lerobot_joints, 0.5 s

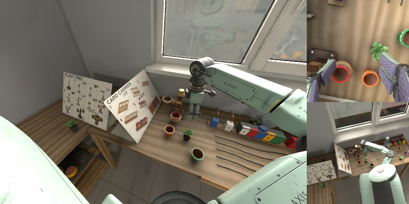R joints 44 111 -81 106 -71 95 132, 686 87 167, 3 -6 -100, -93 -37 -1, 80. Torso joints 593. Base. Camera 228 45 573, 65 41 -64, 53 -85 0
{"j1.pos": 43.9, "j2.pos": 110.6, "j3.pos": -81.2, "j4.pos": 105.7, "j5.pos": -70.7, "j6.pos": 94.5, "j7.pos": 132.2, "grip.pos": 66, "t1.pos": 593.4, "forward.pos": 0.0, "left.pos": 0.0, "turn_left.pos": 0.0}

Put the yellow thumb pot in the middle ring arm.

{"j1.pos": 59.2, "j2.pos": 110.0, "j3.pos": -77.8, "j4.pos": 109.6, "j5.pos": -73.0, "j6.pos": 97.9, "j7.pos": 122.6, "grip.pos": 66, "t1.pos": 593.1, "forward.pos": 0.0, "left.pos": 0.1, "turn_left.pos": 0.0}
